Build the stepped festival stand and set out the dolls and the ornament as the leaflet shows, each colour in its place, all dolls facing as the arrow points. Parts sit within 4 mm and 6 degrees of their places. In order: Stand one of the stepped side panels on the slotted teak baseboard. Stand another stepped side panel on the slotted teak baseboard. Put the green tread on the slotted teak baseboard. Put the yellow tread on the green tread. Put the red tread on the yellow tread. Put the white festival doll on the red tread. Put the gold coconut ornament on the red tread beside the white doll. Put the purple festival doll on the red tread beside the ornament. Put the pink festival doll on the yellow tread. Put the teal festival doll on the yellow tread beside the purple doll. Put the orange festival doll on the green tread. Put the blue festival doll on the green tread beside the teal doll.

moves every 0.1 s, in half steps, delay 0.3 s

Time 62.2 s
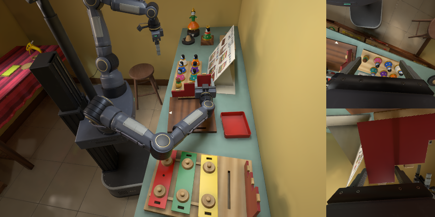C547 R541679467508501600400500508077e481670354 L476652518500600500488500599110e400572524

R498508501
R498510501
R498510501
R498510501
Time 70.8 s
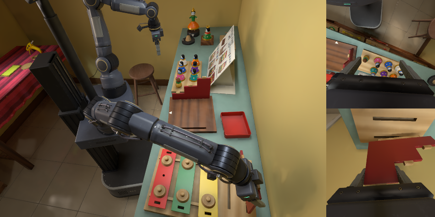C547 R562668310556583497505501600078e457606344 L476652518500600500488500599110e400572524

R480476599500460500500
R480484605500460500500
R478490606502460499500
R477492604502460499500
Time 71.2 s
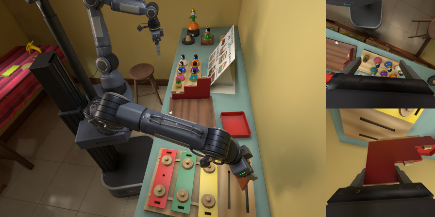C547 R558661330555583514476500597078e451598346 L476652518500600500488500599110e401572524

R477496604500460500500
R476496602501462502500
R477496604501462502500
R477496604502460499500
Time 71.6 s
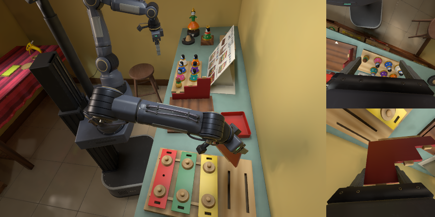C547 R553659352549582529448501585078e449595348 L476652518500600500488500599110e401572524

R476496602502460499500e511506503
R476496600500460500500e516508503
R476498600500460500500
R476504600503460501500
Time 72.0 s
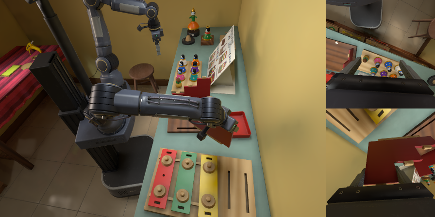C547 R548659375538582542425501566078e450594350 L476652518500600500488500599110e401572524

R475510590501462502500
R473522578500462500500
R471534566502462499500
R472554551503464501500
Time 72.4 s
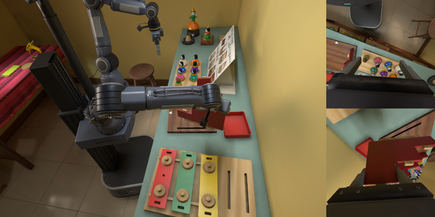C547 R544660396523583551409500541078e455597352 L476652518500600500488500599110e401572524

R476566537501468502500
R486558521500480500500
R490544509500490500500
R494522502
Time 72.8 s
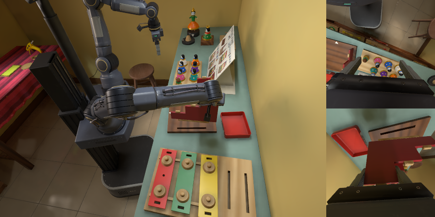C547 R538672410507582556401500512078e462603352 L476652518500600500488500599110e400572524

R497504499
hold
hold
hold
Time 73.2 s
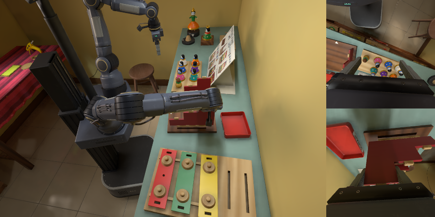C547 R537678411504582556400500507078e464606352 L476652518500600500488500599110e400572524

hold
R498500501
R498502501
R497504499
R497506499
R497508499
R498508501
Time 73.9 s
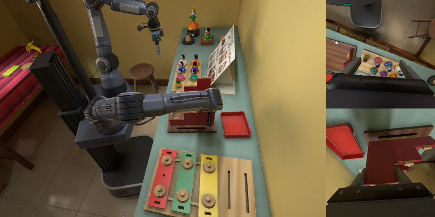C547 R537679411504582556400500507078e464606351 L476652518500600500488500599110e400572524

R498508501
R498510501
R497510499
R497510499
